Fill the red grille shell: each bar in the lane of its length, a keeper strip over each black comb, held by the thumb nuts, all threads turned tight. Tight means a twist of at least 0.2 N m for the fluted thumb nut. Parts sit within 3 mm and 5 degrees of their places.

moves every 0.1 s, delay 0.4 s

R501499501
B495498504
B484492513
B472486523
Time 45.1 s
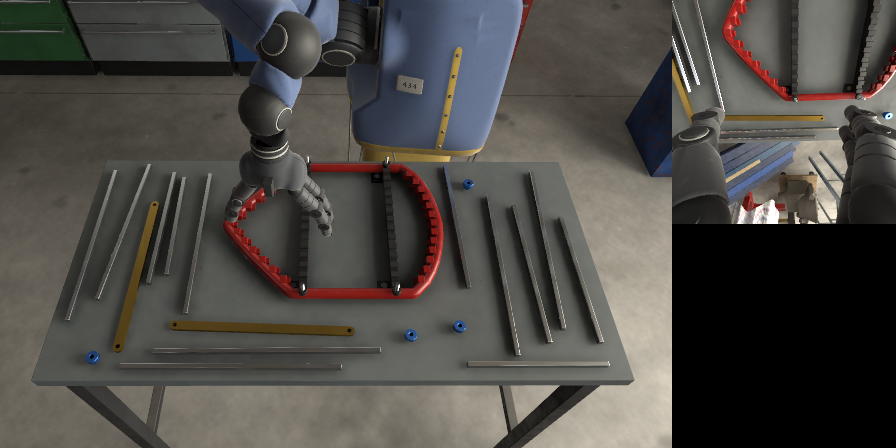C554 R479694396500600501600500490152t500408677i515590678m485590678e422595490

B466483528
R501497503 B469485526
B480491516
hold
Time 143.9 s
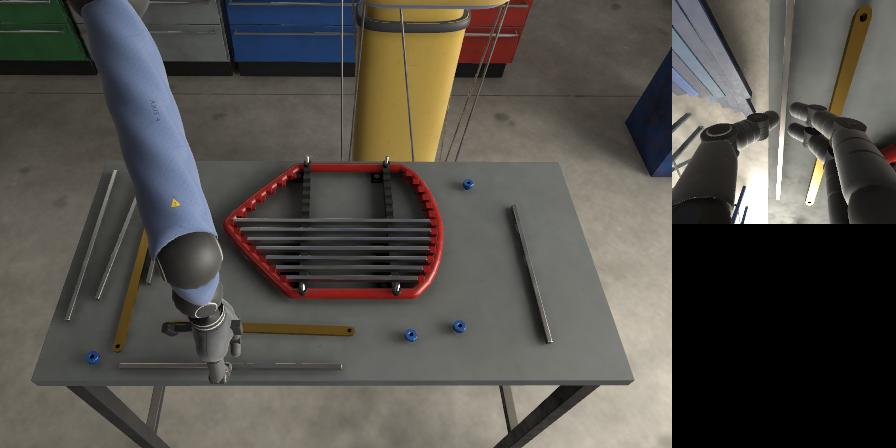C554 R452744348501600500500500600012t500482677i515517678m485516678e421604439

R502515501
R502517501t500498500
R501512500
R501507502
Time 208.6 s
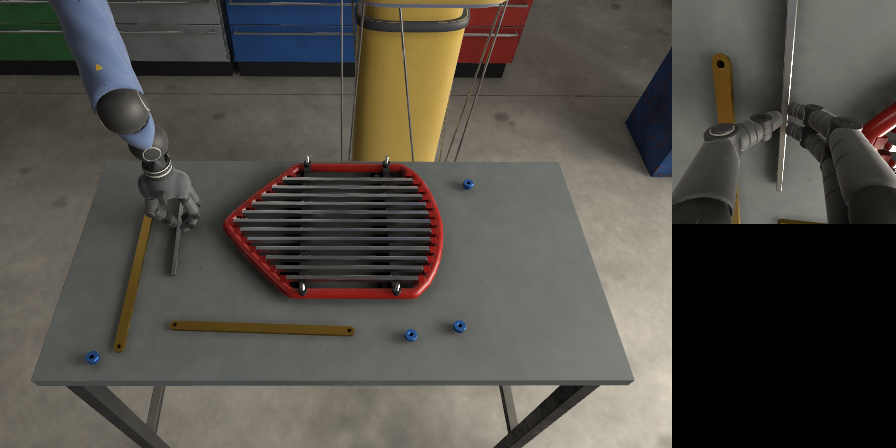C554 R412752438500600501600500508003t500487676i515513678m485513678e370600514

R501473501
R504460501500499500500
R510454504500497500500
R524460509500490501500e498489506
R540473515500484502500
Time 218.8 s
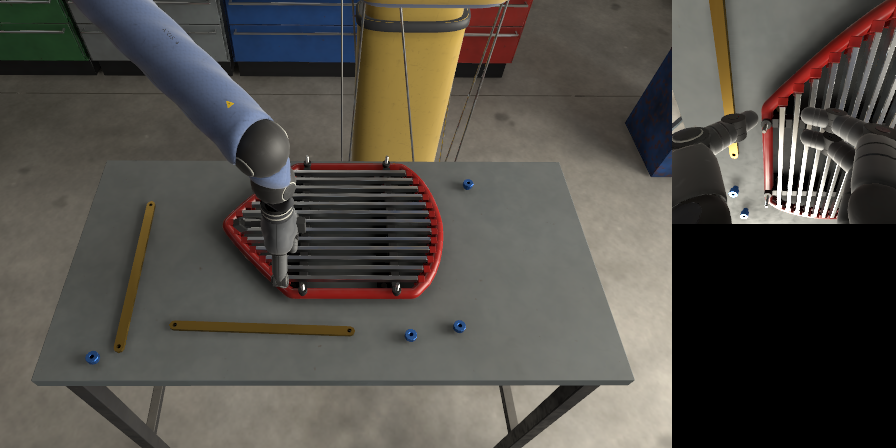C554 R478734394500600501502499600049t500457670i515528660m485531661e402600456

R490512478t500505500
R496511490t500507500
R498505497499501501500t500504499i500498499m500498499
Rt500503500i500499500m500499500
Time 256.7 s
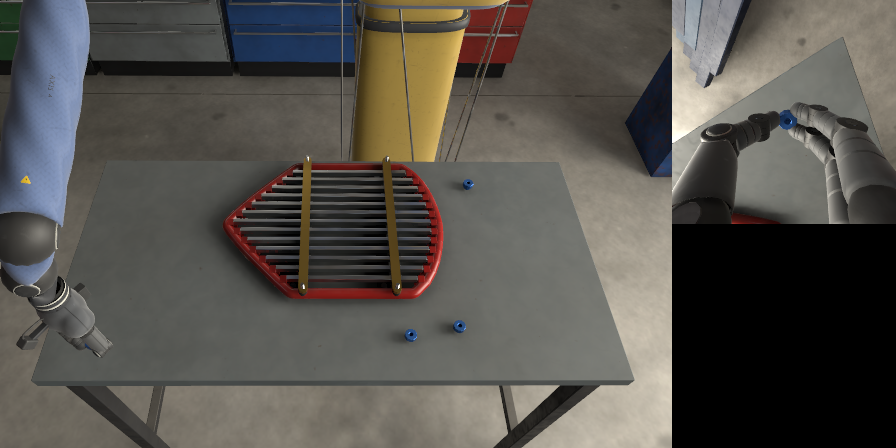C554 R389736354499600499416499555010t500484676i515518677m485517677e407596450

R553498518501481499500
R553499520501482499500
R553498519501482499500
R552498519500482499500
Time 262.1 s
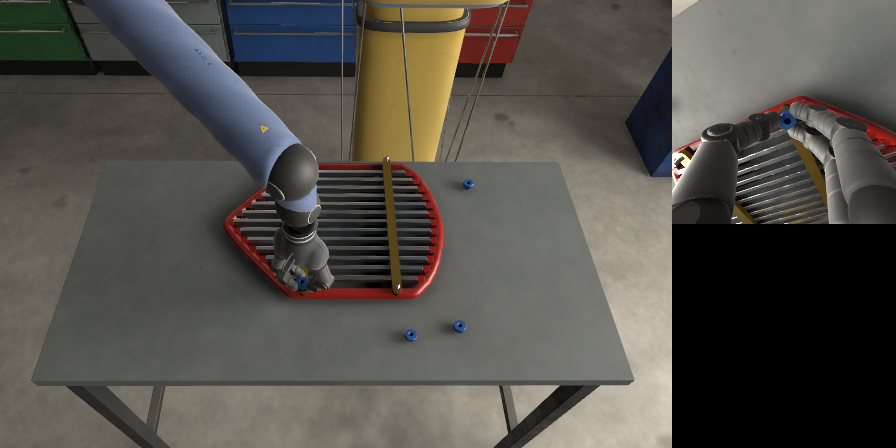C554 R489740388500600500416500555010t500484676i515516677m485516677e414597444

R500500501500551500500
R500499502500551500500
R500499502500551500500e496512506
R500499502500551500500
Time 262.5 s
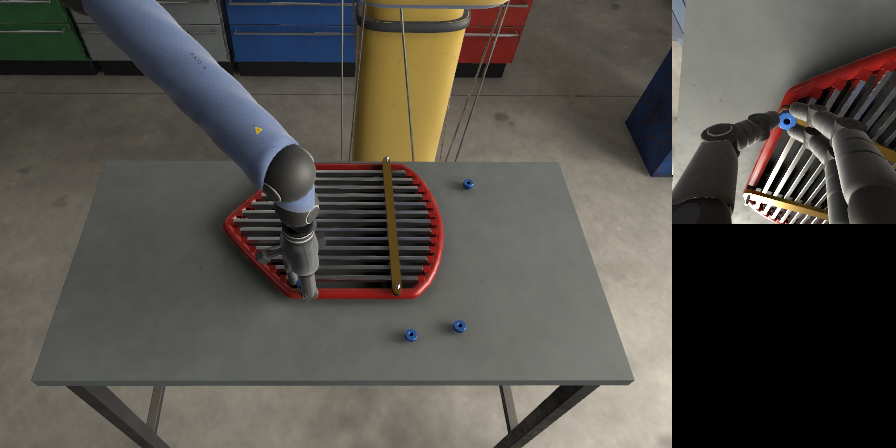C554 R488740388500600500476500597010t500484676i515516677m485516677e412603446

R500499502500551500500
R500499503499551500500e497512506
R501499503499550500500
R501499503500549500500
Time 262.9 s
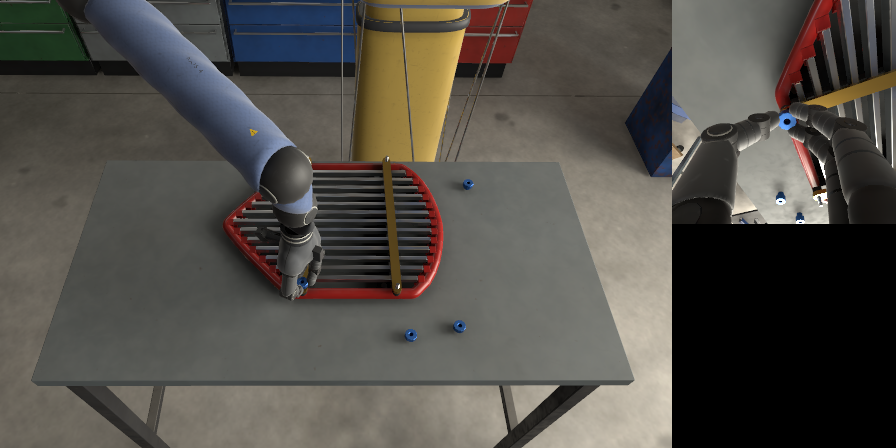C554 R487740388500600500548500588009t500484676i515516677m485516677e411608449

R501499503500549499500e499511504
R501499503500549500500
R501499503500549500500
R502499503500549500500
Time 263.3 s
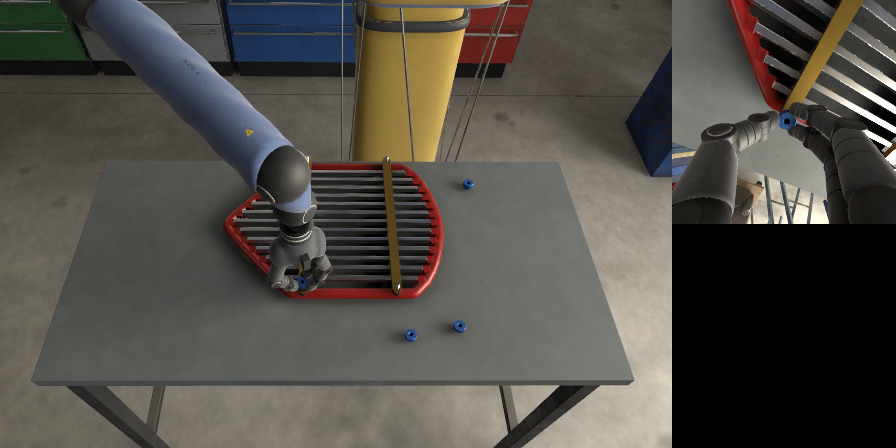C554 R487740389500600500595500532009t500484676i515516677m485516677e409612451

R502499502500549500500e499510504
R502500502500549500500
R502499502500549500500
R502499502500549500500e500509503
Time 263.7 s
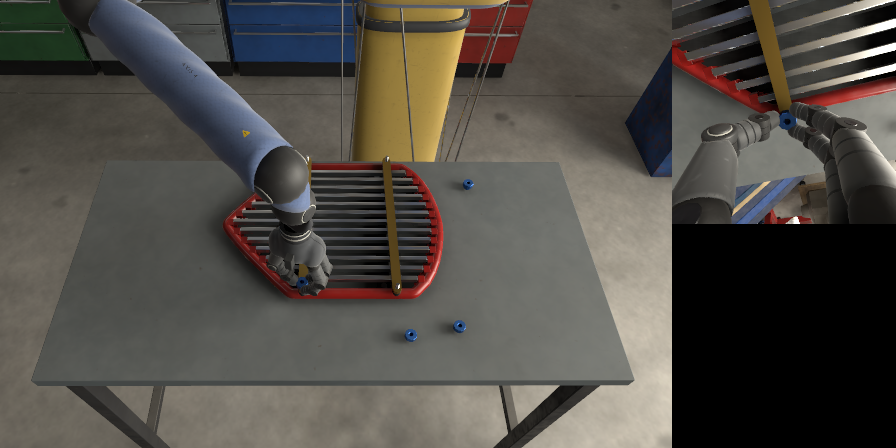C554 R487740389500600500592500462009t500484676i515516677m485516677e409617453

R502500502499549500500
R502499502499549500500
R502499501500549500500e502509502
R502500501500538500500
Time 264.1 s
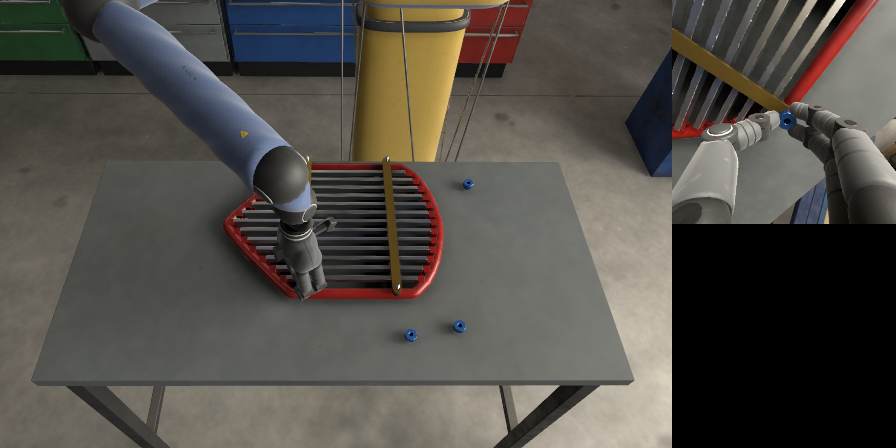C554 R488740390500600500545500411009t500484676i515516677m485516677e408621455

R501499501500519500500
hold
hold
Rt500520490i500483493m500485494e501497498
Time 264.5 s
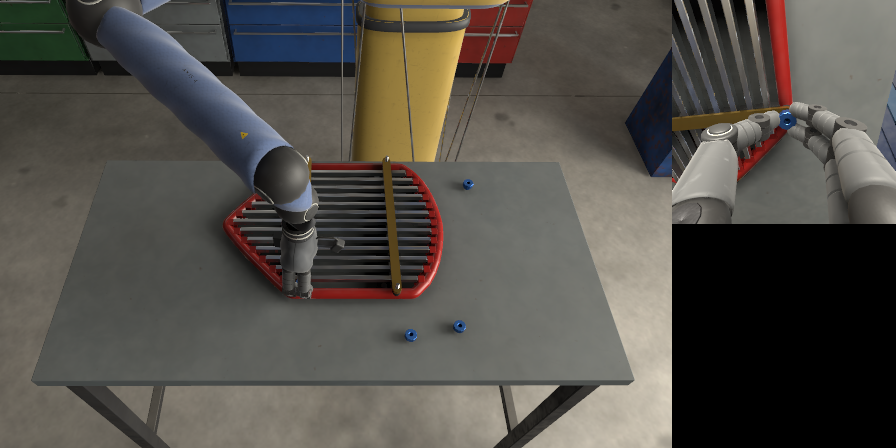C554 R488740390500600500476500403009t500484676i515516677m485516677e408625456

R501500501t500507497i500494498m500495498e501493496
R501500501500498500500t500499500i500501500m500501500e501491495
R501499501500495500500t500498500i500502500m500502500e500490496
R500500501500488500500t500497500i500503500m500503500
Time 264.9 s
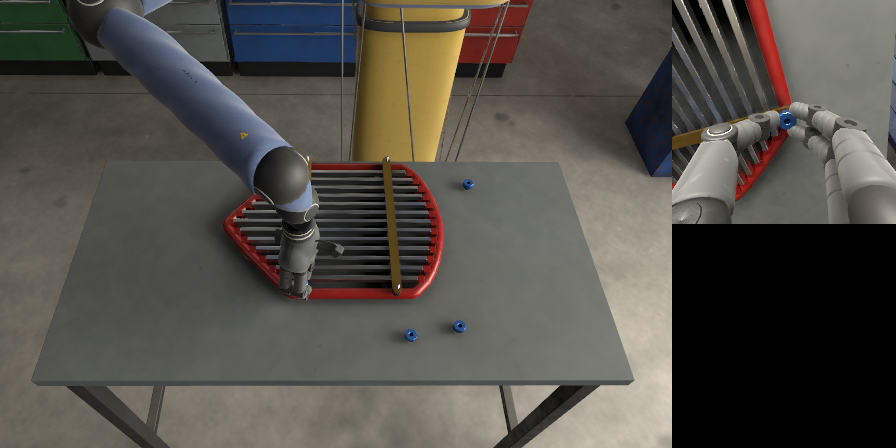C554 R488740390500600500467500406009t500484676i515516677m485516677e409625456

R500500501500480501500t500497500i500503500m500504500
R500499501500468501500t500497500i500503500
R500497501500457500500
R500497501500452500500t500498500m500499500e500490497
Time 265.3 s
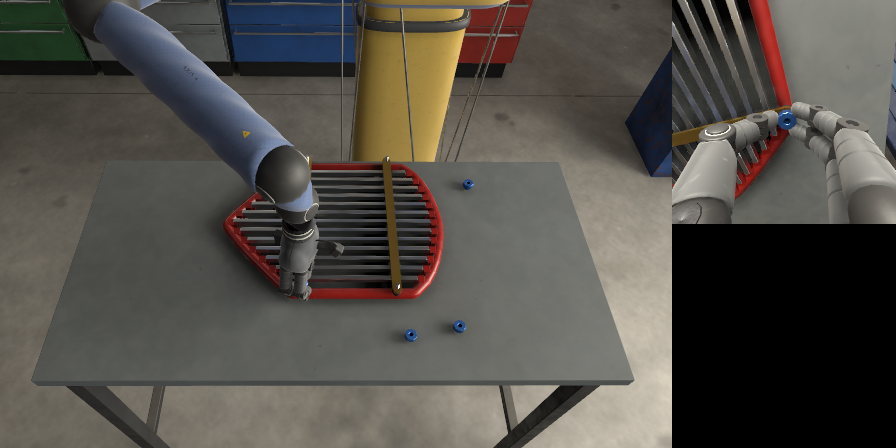C554 R488740390500600500472500404015t500481676i515519677m485518677e409621454

R500498500500451500500t500498500m500500501
R500498500500451500500m500501501
R500499500500451501500e502491495
R500499500500451501500t500499500
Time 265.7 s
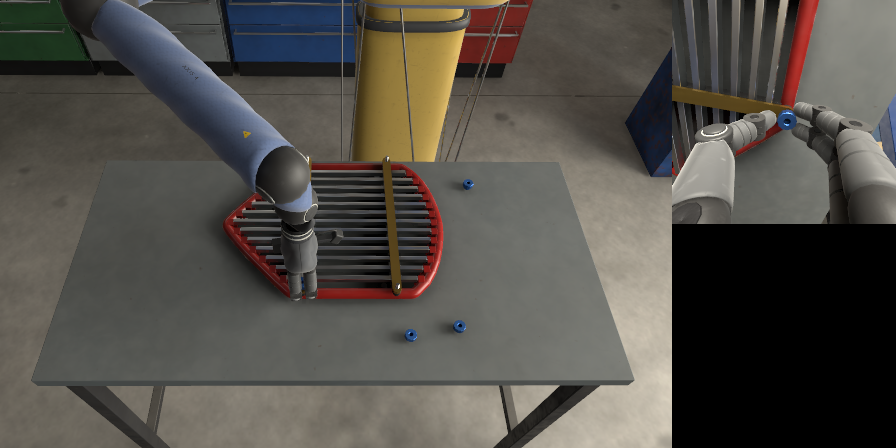C554 R488740390500600500522500402021t500478676i515522677m485522677e409619454

R501498500500451500500i500501501m500501500
R500498500500451500500e502491496
R501498500500451500500
R501498499500451501500
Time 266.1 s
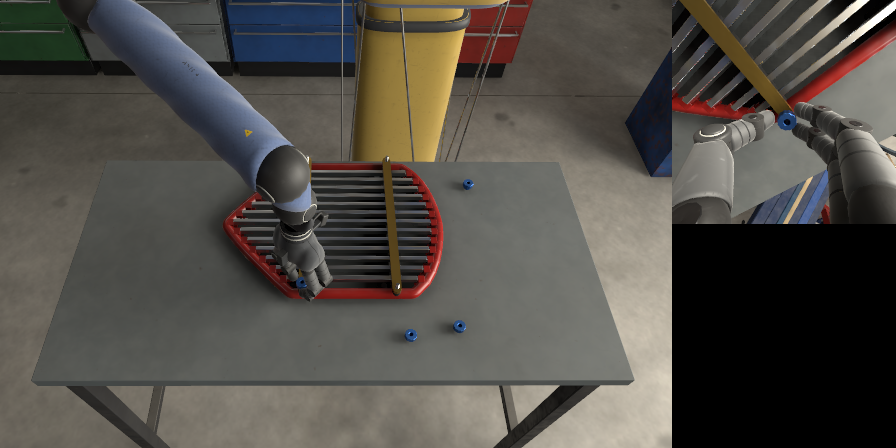C554 R487740390500600500581500441023t500476676i515522677m485522678e409615452

R501499500500451501500e503488494
R502498499500453500500
R502497499500455500500e501496498
R502498500500455500500
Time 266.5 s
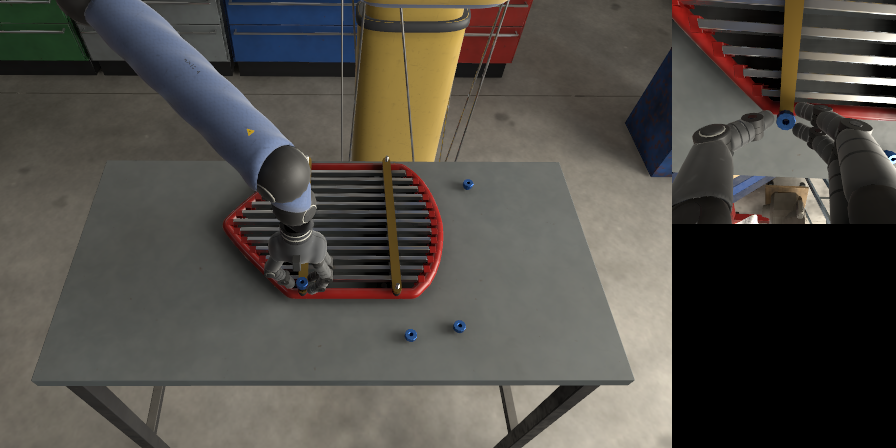C554 R487740389500600500600500509025t500475676i515523678m485523678e410611450

R502499501500452501500
R502498500500450501500
R503499501500449500500
R503498501500449500500e505489494
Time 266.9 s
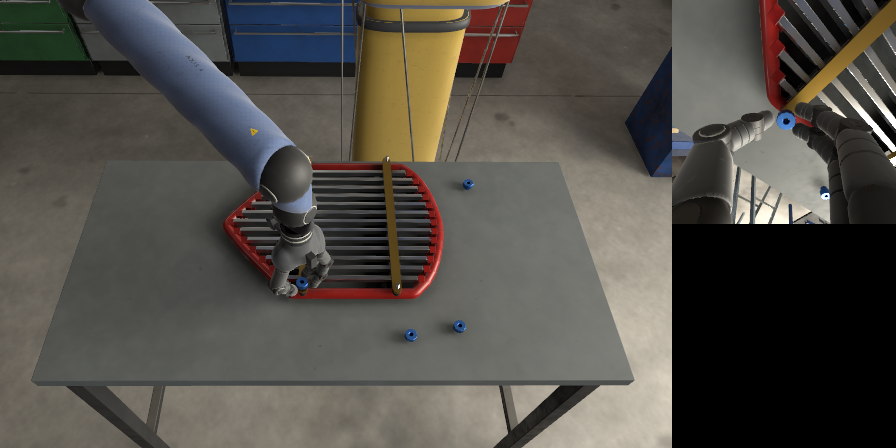C554 R487740388500600500571500570025t500475676i515523678m485523678e411607448

R502498501500449500500
R502498501500449500500
R502499502500449500500e505487494
R502498502500449500500
